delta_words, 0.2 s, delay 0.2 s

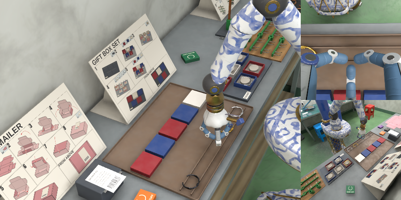R 177 1118 1121, 8 100 -3, -87 6 -49, 14, tips 0 -15 133, 13 7 133, -13 8 132. Base. Camera 1172, -4 63 77, 100 6 0

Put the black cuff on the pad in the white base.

R left 54 near 104 tipleft 1 close 1t500500500i500500500m501499500 B500500500
